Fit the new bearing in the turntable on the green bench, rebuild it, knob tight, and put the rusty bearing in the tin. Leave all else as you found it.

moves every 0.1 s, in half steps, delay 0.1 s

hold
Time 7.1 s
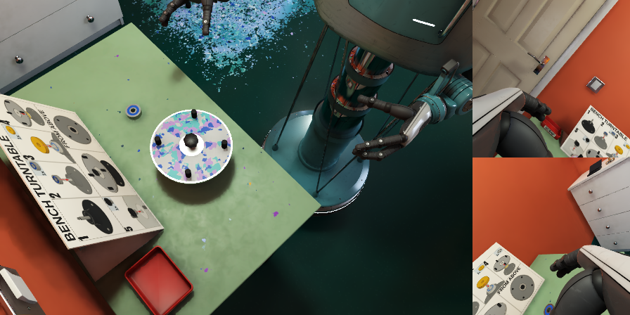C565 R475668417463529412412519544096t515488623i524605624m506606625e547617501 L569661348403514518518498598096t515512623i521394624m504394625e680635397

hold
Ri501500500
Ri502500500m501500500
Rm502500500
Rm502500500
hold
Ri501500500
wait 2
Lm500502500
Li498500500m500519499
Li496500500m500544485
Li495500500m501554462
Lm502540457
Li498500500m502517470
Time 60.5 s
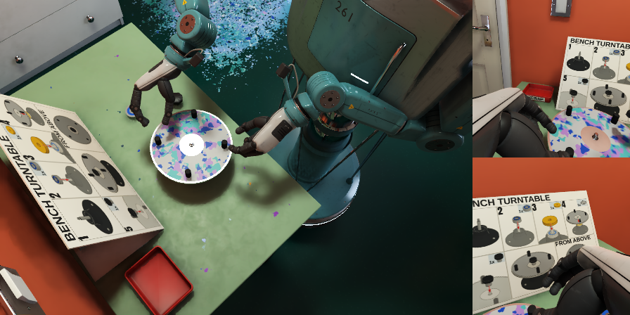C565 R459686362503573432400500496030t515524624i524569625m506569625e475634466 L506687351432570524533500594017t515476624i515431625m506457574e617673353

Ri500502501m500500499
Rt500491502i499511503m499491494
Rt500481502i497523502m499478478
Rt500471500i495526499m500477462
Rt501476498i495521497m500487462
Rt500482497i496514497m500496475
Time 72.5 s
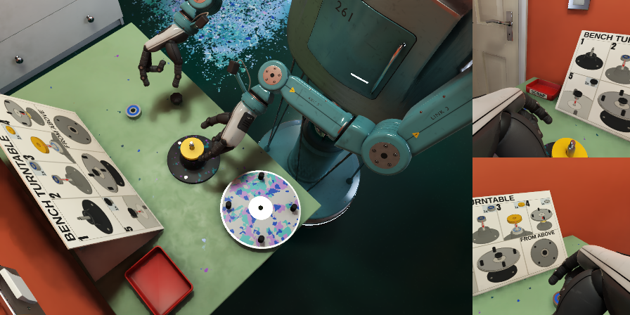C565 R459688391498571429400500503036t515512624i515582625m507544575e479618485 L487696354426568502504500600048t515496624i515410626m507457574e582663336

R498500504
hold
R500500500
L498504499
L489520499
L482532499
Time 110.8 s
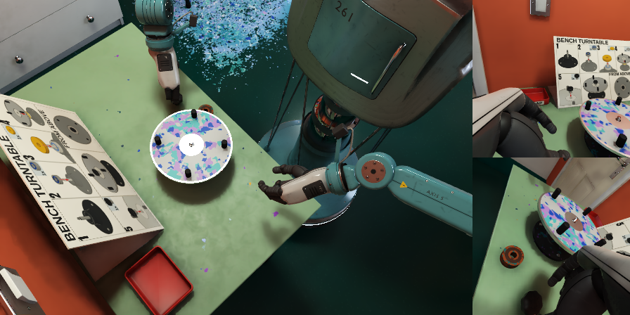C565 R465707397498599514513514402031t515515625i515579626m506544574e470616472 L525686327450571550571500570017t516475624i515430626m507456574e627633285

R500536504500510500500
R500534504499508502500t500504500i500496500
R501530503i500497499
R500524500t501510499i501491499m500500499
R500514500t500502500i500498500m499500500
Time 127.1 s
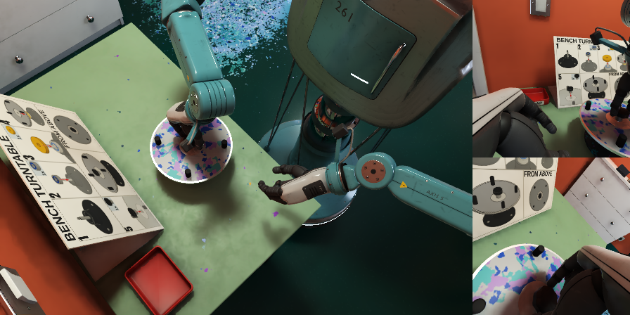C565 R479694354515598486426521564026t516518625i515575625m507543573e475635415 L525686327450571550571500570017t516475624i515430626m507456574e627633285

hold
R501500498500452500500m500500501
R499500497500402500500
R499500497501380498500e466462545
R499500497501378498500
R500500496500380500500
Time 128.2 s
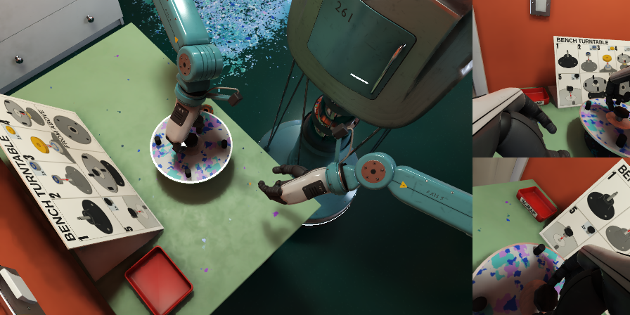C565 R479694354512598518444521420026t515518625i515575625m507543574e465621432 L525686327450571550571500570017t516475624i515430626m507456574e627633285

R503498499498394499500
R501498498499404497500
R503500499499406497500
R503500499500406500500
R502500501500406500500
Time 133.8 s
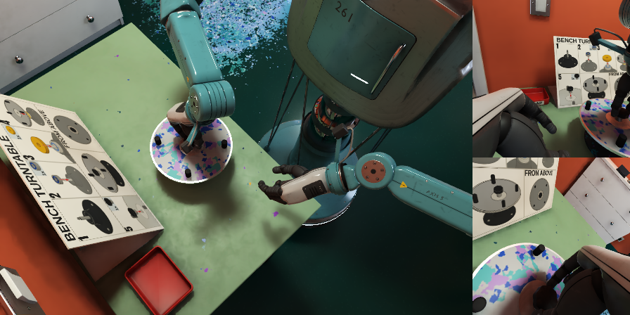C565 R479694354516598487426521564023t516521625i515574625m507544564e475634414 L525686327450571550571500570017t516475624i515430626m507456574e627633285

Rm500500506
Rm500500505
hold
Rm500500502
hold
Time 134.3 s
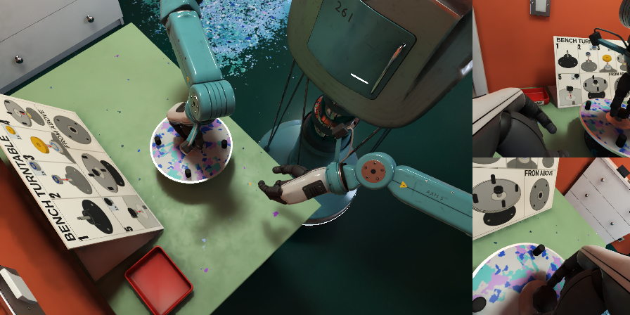C565 R479694354516598487426521564027t516518625i515575625m507544573e475634414 L525686327450571550571500570017t516475624i515430626m507456574e627633285

hold
R498500499500452500500
R497500496499402502500
R499500497499382502500e466462545
R502500496500380500500
R500500496501380498500
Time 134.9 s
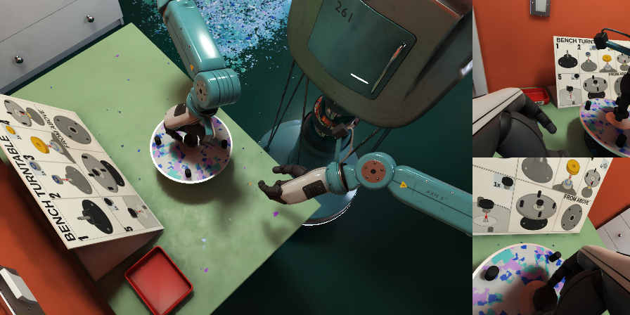C565 R479694354520598497403520515027t516518625i515575625m507544574e471630420 L525686327450571550571500570017t516475624i515430626m507456574e627633285

R502500496501380498500e474462552
R502500496499378497500
R504500497499378497500
R503500499498382499500e486462526
R503498499498386499500
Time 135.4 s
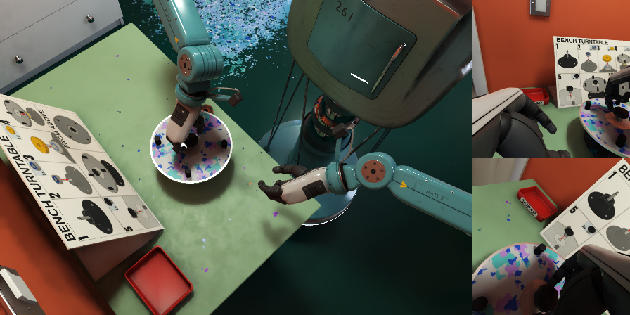C565 R480695354512598518444521420027t516518625i515575625m507544574e465621432 L525686327450571550571500570017t516475624i515430626m507456574e627633285

R501498498499396497500e490456493
R502500496499406497500
R502498496498410499500
R502500501500408500500
R502500501500406500500
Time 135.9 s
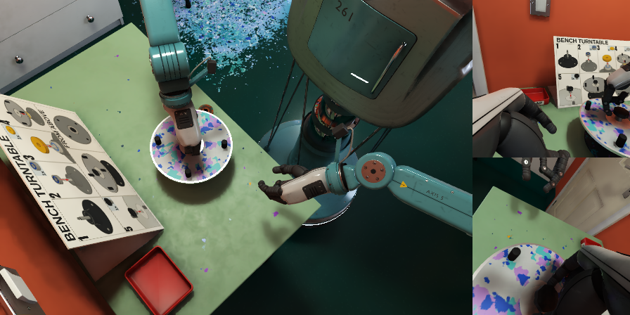C565 R480695354493598520531521407027t516518625i515575625m507544574e463612430 L525686327450571550571500570017t516475624i515430626m507456574e627633285

R502500501500400500500
R504500502500388500500
R503500504500380500500e516512441
R503500504500378500500
R499498502502378501500
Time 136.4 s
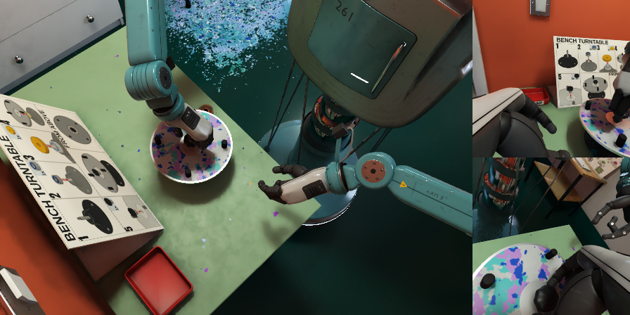C565 R480695354480598505594521473027t516518625i515575625m507544574e465616420 L525686327450571550571500570017t516475624i515430626m507456574e627633285

R498500504502378501500e524496435
R497500505501378503500
R495500504499378502500t500501500
R496500503501378503500t500506500i500496500e516484461
R496500500501380503500
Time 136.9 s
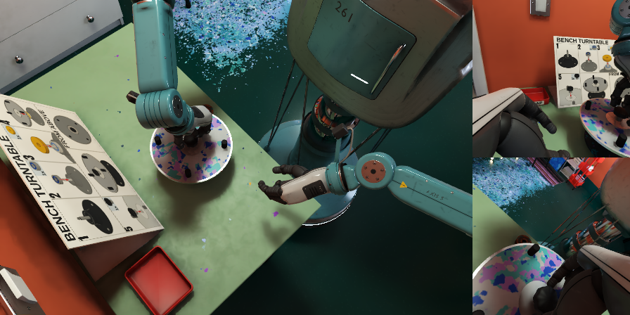C565 R480694354486598484566521572026t516518625i515575625m507544574e471616406 L525686327450571550571500570017t516475624i515430626m507456574e627633285

R497500501502410501500t500505500i500496500
R497500501500458500500t500505500i500496500
R500500500500490500500t499500500
R500500500t499501499i500499500
Rt500509498i501493499m500500499
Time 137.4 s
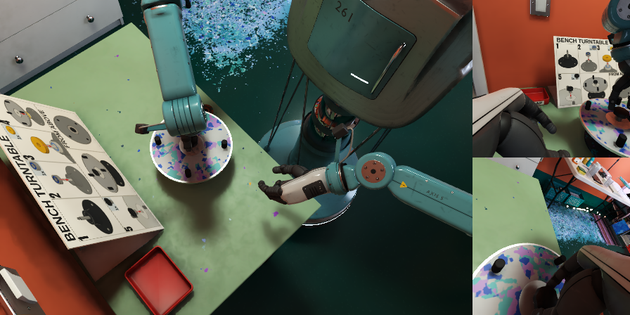C565 R479694354498598479510521597019t516523625i515570625m507544574e472613402 L525686327450571550571500570017t516475624i515430626m507456574e627633285

Rt501517496i502486497m500500497
Rt501520495i502481495
R502500501500532500500m500500497
R503500499500578500500t501520494i502481494m500500497e497508510
R504500497500610500500m500500497
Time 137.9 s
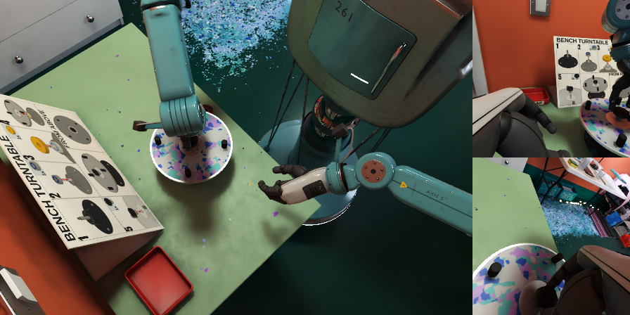C565 R480694354494598480527521594016t515525624i515568625m507544570e472613402 L525686327450571550571500570017t516475624i515430626m507456574e627633285

R504500497500620500500t502521494m500500497
R504500497498620499500m500500497e481508544
R502500496497620501500
R500500496500622500500m500500497
R500500496500622500500e476498562
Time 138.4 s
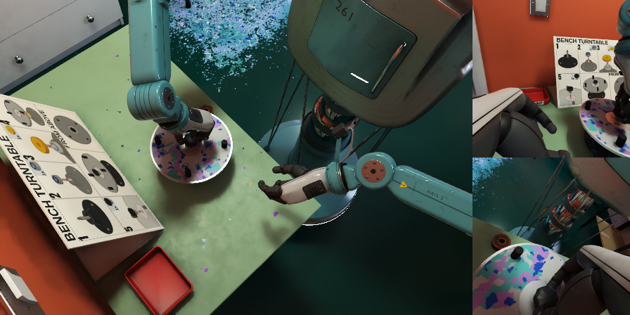C565 R480695354479598496596521520016t515525624i515569625m507544566e469616411 L525686327450571550571500570017t516475624i515430626m507456574e627633285

R498500495500620500500
R497500496500620500500m500501499
R496500498497614501500e484480551
R496500498497600501500
R496500498500592500500
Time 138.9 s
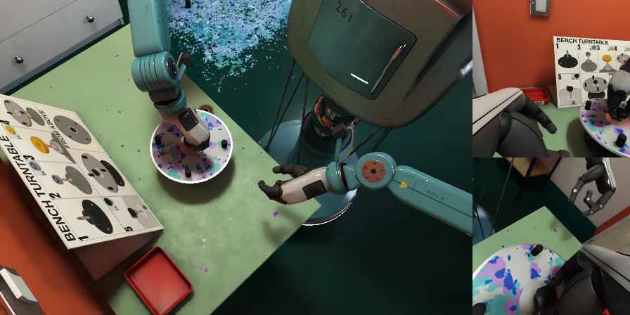C565 R480695354486598516563521426016t515525624i515569625m507545563e463614426 L525686327450571550571500570017t516475624i515430626m507456574e627633285

R496500500500590500500
R496500500500590500500
R496500500500592500500
R495500502500598500500
R495502502500604500500
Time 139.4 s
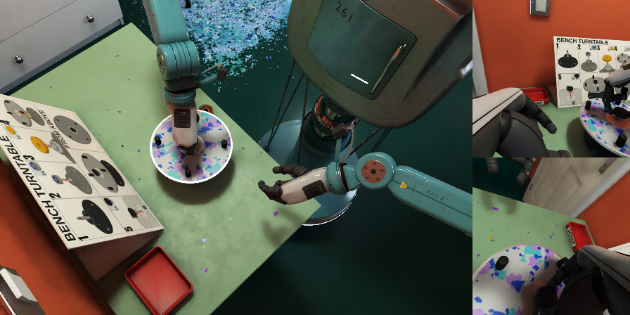C565 R480695354503598521488521403016t515526624i515569625m507545563e462613432 L525686327450571550571500570017t516475624i515430626m507456574e627633285

R496502503502612501500
R495500504502618501500
R495500504500622500500e519536460
R497500505500622500500
R499500506500622500500e524534447
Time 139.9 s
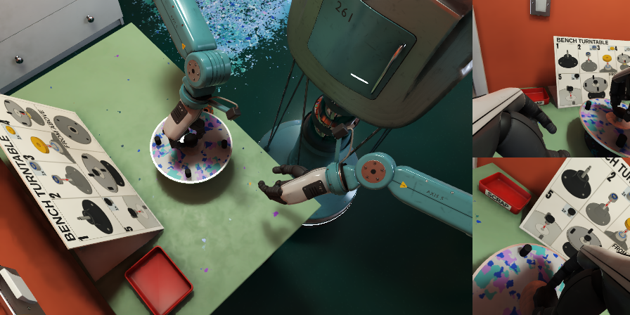C565 R479695354520598508410521462016t516525624i515569625m507545563e466623427 L525686327450571550571500570017t516475624i515430626m507456574e627633285

R499502506502622501500
R500500504502620501500
R502500505502614501500t501516496i503485496e533530456
R503500504500576500500t500506499i501494499
R501500503500530500500t500499500i499500500
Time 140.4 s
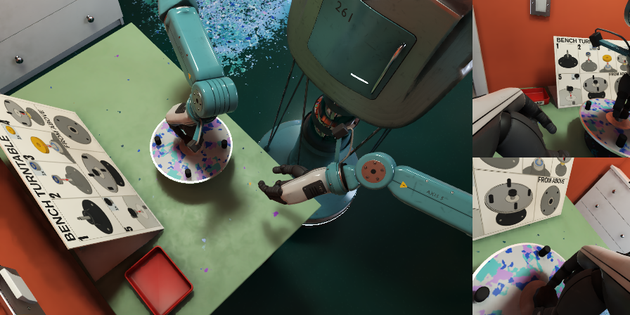C565 R479695354516598487423521560017t516525624i516569625m507545563e473632415 L525686327450571550571500570017t516475624i515430626m507456574e627633285

Ri499501500
Rt501499500i500502500
R500500500500500500500t500499500i500503500
R500500500t500496500i500505500m500500501
Rt499495500m500499505
Ri500502500m500500506
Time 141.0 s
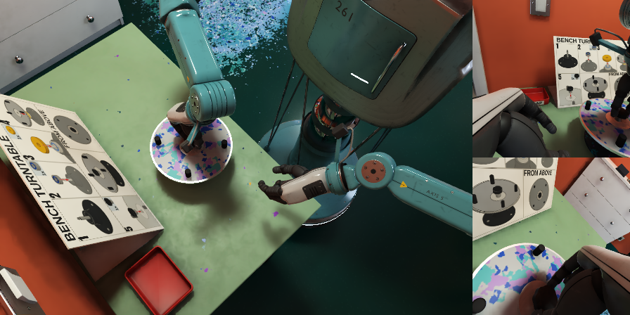C565 R479695354515598486427521565023t516521625i515573625m507545563e474633414 L525686327450571550571500570017t516475624i515430626m507456574e627633285

Rt500499500m499500506
Rm499500506
hold
Rm500500503
hold
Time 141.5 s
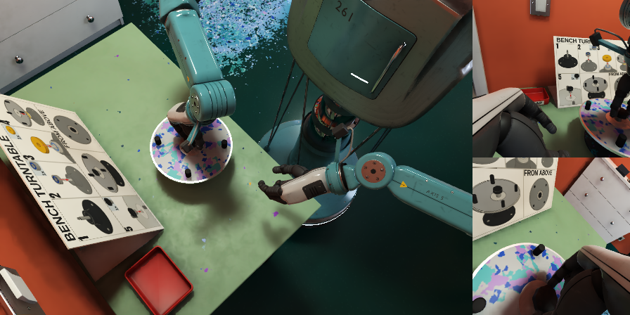C565 R479695354515598486427521565026t515518625i515575625m506544572e474633414 L525686327450571550571500570017t516475624i515430626m507456574e627633285

Rm500500501
R500500500500494500500
R499500497502456501500
R497500496502412501500
R497500496502388501500e467464539
R501500498499382502500
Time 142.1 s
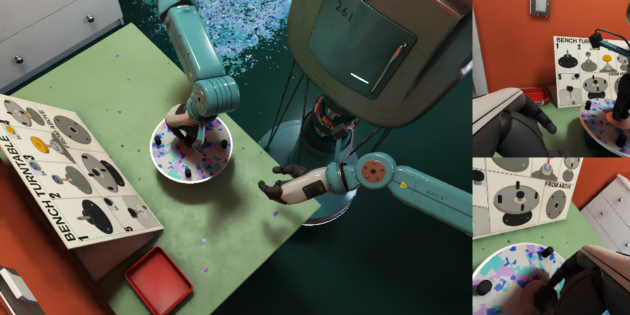C565 R479695354518598492410520538026t515518625i515575625m506544574e472631416 L525686327450571550571500570017t516475624i515430626m507456574e627633285

R502498496499380502500
R502498496499380502500e474462552
R502500496497382501500
R503500499497382501500
R503500499498384499500e485460535
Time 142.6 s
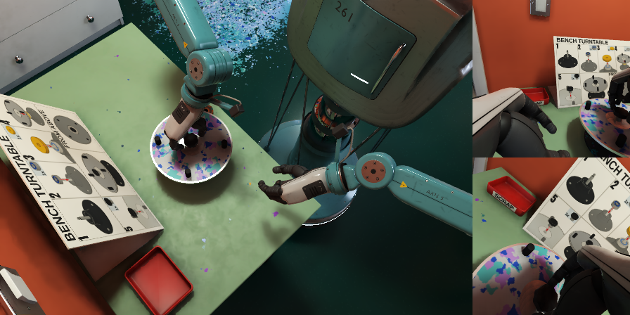C565 R479695354514598512424518438026t515518625i515575625m506544574e465621429 L525686327450571550571500570017t516475624i515430626m507456574e627633285

R503498499498386499500e486448513
R501498498496400498500
R501498498496416498500e492460489
R501498498496426498500
R501498498498426499500
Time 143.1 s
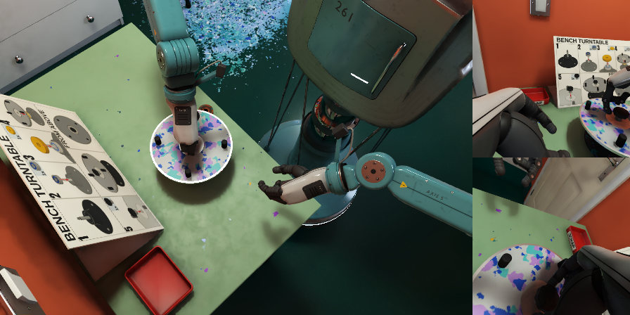C565 R480695354499599517507517402026t515518625i515575625m506544574e462610432 L525686327450571550571500570017t516475624i515430626m507456574e627633285

R500500500498426499500
R500500500498426499500e507534490
R502500501498416499500e515558490
R501502503498398499500
R501502503499386497500
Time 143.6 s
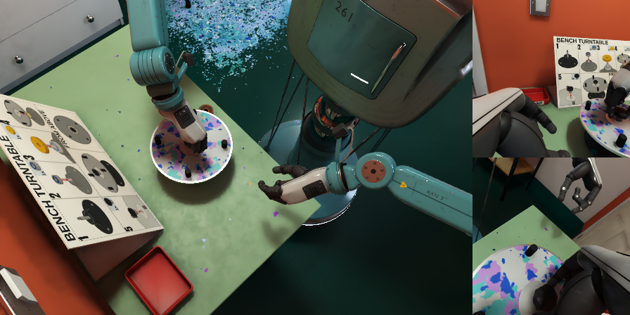C565 R480694354490599511569515429026t515518625i515575625m506544574e463615429 L525686327450571550571500570017t516475624i515430626m507456574e627633285

R502500501499382497500
R502500501501380498500
R499500502500380500500
R497498501500380500500e531490421
R496500503502380501500
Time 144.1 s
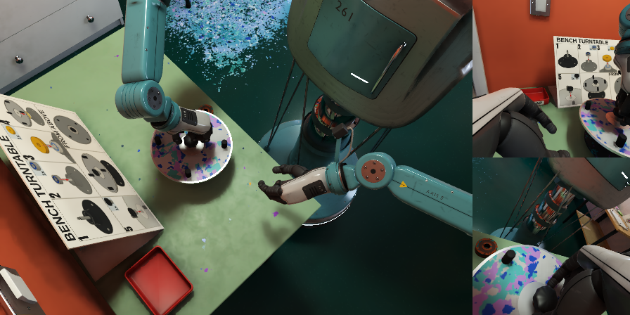C565 R480695354489599496596512526026t515518625i515575625m506544574e470620411 L525686327450571550571500570017t516475624i515430626m507456574e627633285

R496500503504380502500t500505500i500496500
R496500500504380502500e523484453
R496498500501402503500t499505500i500495500
R496498500501448503500t499505500i500496500
R497500501t499500500i500496500
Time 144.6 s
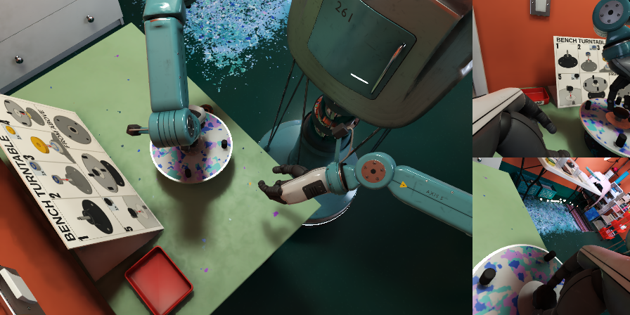C565 R480695354498599489527511596020t515523625i515572625m506544574e476617398 L525686327450571550571500570017t516475624i515430626m507456574e627633285

R500500500502498501500i500495500
R500500500t501512497i501490498m500500499
Rt502527492i503478493m500500497
Rt504538485i506467486
R500500500499522502500t503531489i505473489m500500497
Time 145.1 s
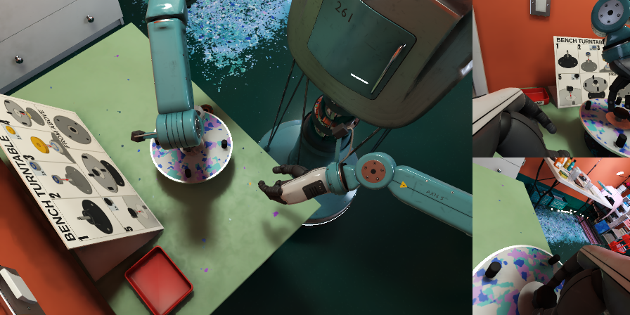C565 R480695354498600490520510597016t515525624i515568625m506544573e476617397 L525686327450571550571500570017t516475624i515430626m507456574e627633285

R500500500499568502500t502522494i503480494m500500497
R500500500498606499500t502516496i502486496m500500497e485512528
R500500500498620499500t504518495i501484495m500500497
R501500498500620500500t504521494i502482495m500500497
R501500498500620500500t505524493i503478493m500500497e467508569
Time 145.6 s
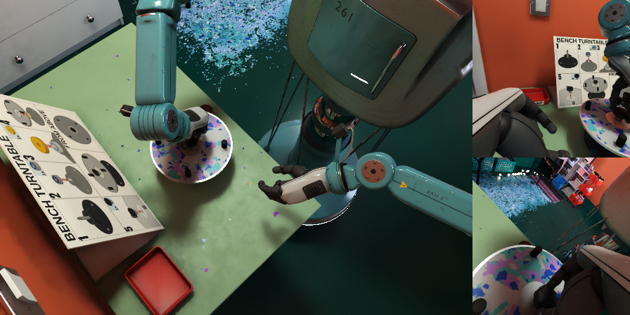C565 R480695354492599493575511565016t513525624i516568625m506544568e474619403 L525686327450571550571500570017t516475624i515430626m507456574e627633285

R500500500498622499500t505528491i503475491m500500497
R500500500498622499500t506531489i504472489
R498500499500620500500t506534487i504469487m500501498e473494588
R498500499500618500500t506535486i505468486
R499500502497610501500t507534486
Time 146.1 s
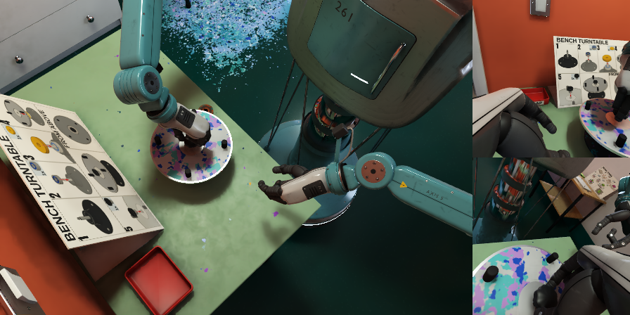C565 R480695354490599505592511463015t513526624i518568625m506544564e466620423 L525686327450571550571500570017t516475624i515430626m507456574e627633285

R501500503497596501500t510534486i500468486e487476554
R499500502498584499500
R499500502498578499500e497494530
R499500502500576500500
R501500503500576500500
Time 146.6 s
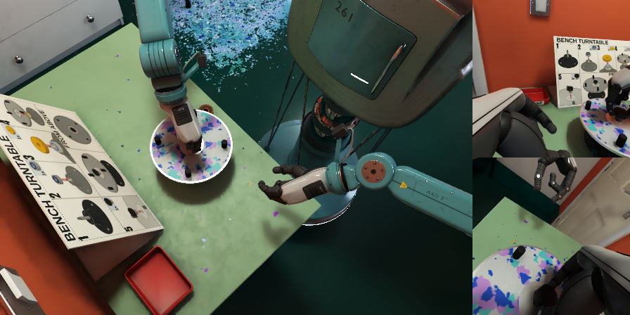C565 R479695354497599510531511406015t516526624i515568625m506545563e463616436 L525686327450571550571500570017t516475624i515430626m507456574e627633285

R502502501499580502500
R502502501501592503500
R501500503502604501500
R502500501500614500500
R502500501499616502500e523548449
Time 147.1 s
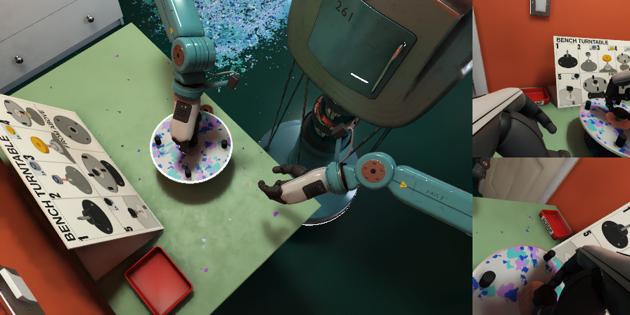C565 R479695354506599510454511412015t516526624i514568625m506545563e466625438 L525686327450571550571500570017t516475624i515430626m507456574e627633285

R502500501499598502500
R502500501501578503500
R502500501502566501500
R499500502502562501500
R501500503502562501500e522518460
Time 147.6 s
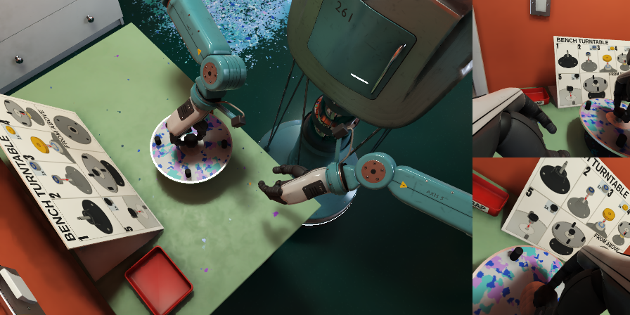C565 R480695354510599502404511475015t513527624i515568625m506545563e471635427 L525686327450571550571500571017t516475624i515430626m507456574e627633285

R500500504502562501500
R500500504502562501500
R502500505503562499500t515534486i506469487
R503500506503542499500
R503498504500518500500t519534486
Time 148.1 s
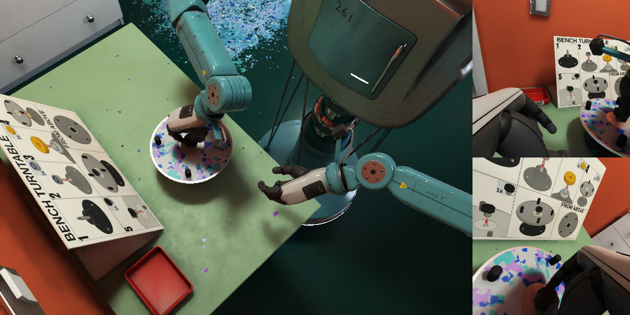C565 R479695354510599497405510529014t505527623i515567624m506545563e478640418 L525686327450571550571500570017t516475624i515430626m507456574e627633285

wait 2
Rt511520495i503483495
Rt501502500i500498500
Rt500499500i500501500
Rt500499500i499501500
Rt501498500i500501500
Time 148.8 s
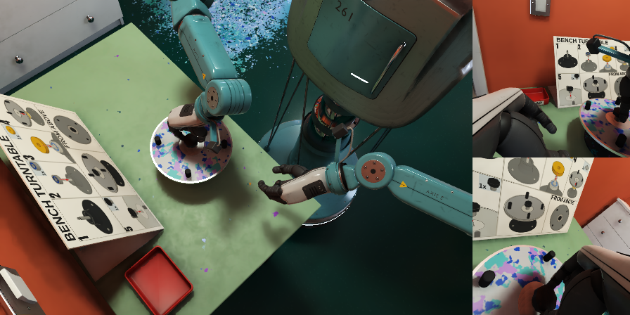C565 R479695354509600496407510536016t506526623i515569625m506545563e479641417 L525686327450571550571500570017t516475624i515430626m507456574e627633285

Rt501497500i500501500
Rt504489500i500508500m500499504
Rt506490501i500512500m500500506
Rt506493501i500509500m500500506
Rt505498500i500502500m500500506
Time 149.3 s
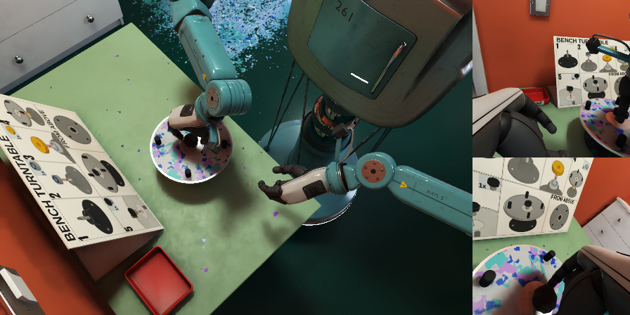C565 R480695354509599496407510536029t510517624i515577625m506544566e479641417 L525686327450571550571500570017t516475624i515430626m507456574e627633285

Rt503500500i500498500m500499505
Rm500499504
Rm500500502
hold
R500498500
Rt501500500
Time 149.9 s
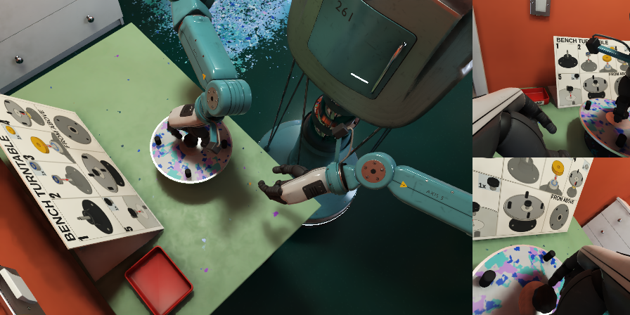C565 R479695354509599496407510536031t514515624i515579625m506544574e479641417 L525686327450571550571500570017t516475624i515430626m507456574e627633285

R500492500e490488497
R500476500e483474493
R500464504497500501500t500497500i500503500e478468499
R503458515494500503500e475466514
R510466540484502509500e473478542
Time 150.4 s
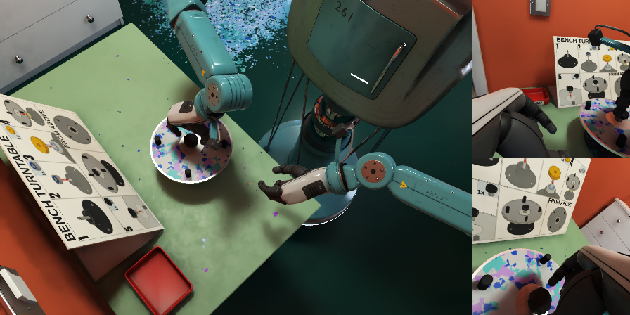C565 R479690354509599495407510536032t515514624i515579625m506544574e476637416 L525686327450571550571500570017t516475624i515430626m507456574e627633285

R517484573470504518500e478498583
R523500596460504524500
R526504603454504525500
R527512601455504524500
R527526597456504522500e534532627
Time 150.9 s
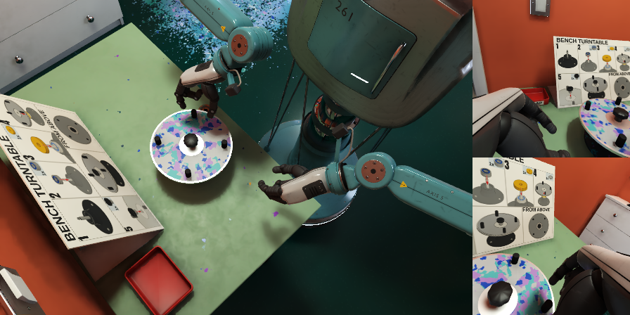C565 R483686372492594467407505536035t515512624i515581625m506544574e471636438 L525686327450571550571500570017t516475624i515430626m507456574e627633285

R523544588461504522500e553540624
R518564571467504519500e564538605
R514578553476502514500e562532579
R511578538483502511500e556530555
R508564527489502508500e547526539
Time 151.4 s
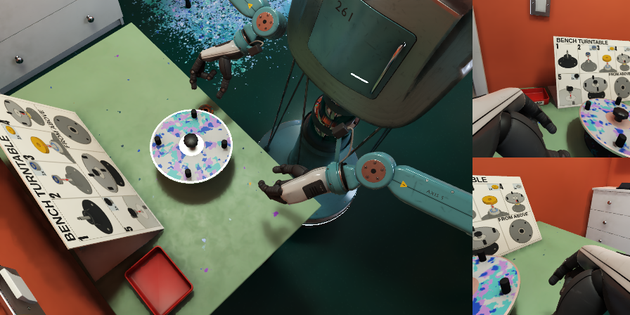C565 R488698392476576440408501538035t515512624i515581625m506544574e484645467 L525686327450571550571500570017t516475624i515430626m507456574e627633285

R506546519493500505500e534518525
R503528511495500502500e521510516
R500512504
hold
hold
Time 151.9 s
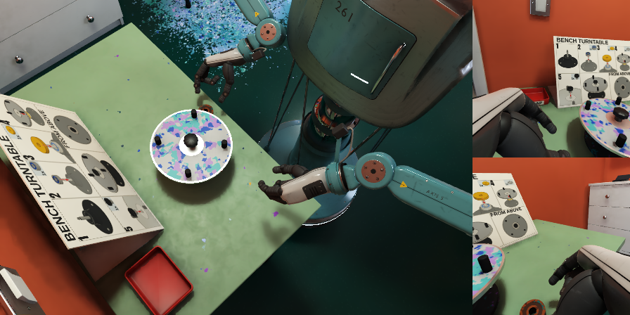C565 R489709396473571435408500539035t515512624i515581625m506544574e492649473 L525686327450571550571500570017t516475624i515430626m507456574e627633285

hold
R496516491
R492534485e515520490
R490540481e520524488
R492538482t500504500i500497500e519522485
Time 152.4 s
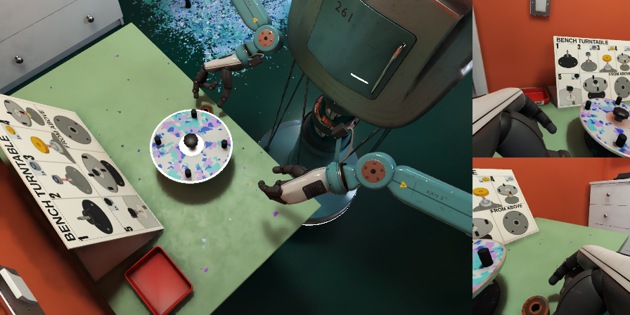C565 R488713394473571435408500539035t515512624i515581625m506544574e493651472 L525686327450571550571500570017t516475624i515430626m507456574e627633285

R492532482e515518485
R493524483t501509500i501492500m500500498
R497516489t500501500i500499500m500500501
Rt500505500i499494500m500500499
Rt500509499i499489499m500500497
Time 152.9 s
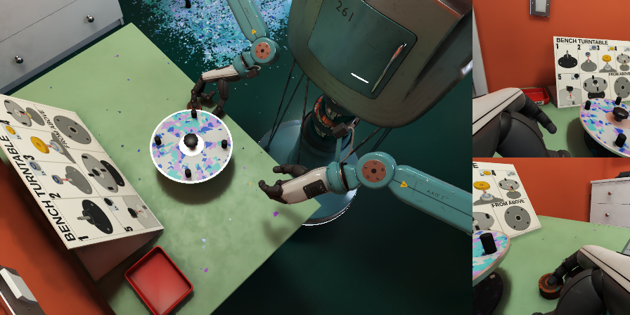C565 R486719391471570435408499539027t515518624i517577625m506544574e496655469 L525686327450571550571500570017t516475624i515430626m507456574e627633285

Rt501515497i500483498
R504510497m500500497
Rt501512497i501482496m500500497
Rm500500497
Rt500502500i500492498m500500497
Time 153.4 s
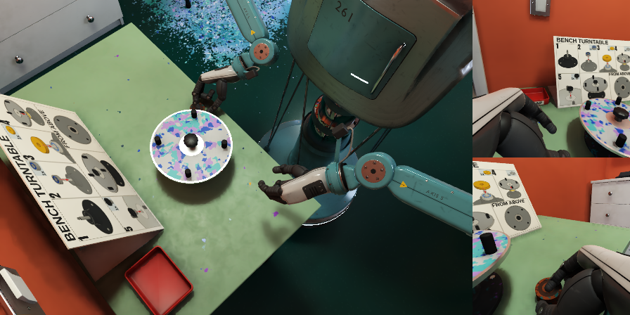C565 R485719390471570435408499539003t516535621i517563623m506544569e496655469 L525686327450571550571500570017t516475624i515430626m507456574e627633285

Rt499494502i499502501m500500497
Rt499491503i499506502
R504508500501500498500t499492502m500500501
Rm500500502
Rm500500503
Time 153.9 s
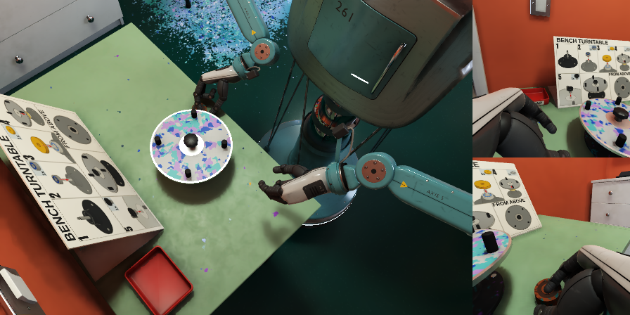C565 R486719390472570435408499539010t515528623i517563623m506544566e496655469 L525686327450571550571500570017t516475624i515430626m507456574e627633285

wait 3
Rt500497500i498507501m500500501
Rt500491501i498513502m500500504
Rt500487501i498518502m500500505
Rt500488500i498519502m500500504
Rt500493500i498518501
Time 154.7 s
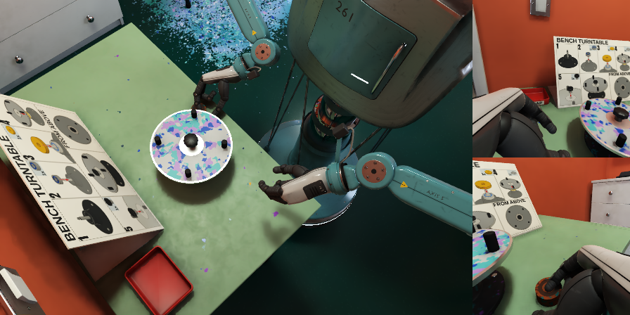C565 R487719390472570435408499539021t515519624i517567624m506544572e496655469 L525686327450571550571500570017t516475624i515430626m507456574e627633285

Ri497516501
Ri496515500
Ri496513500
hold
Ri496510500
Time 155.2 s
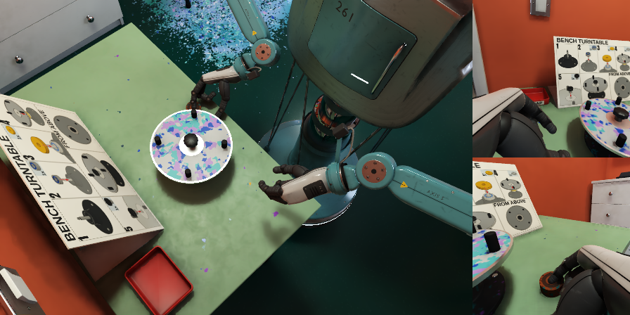C565 R487719390471570435408499539036t515512624i516581625m506544574e496655469 L525686327450571550571500570017t516475624i515430626m507456574e627633285

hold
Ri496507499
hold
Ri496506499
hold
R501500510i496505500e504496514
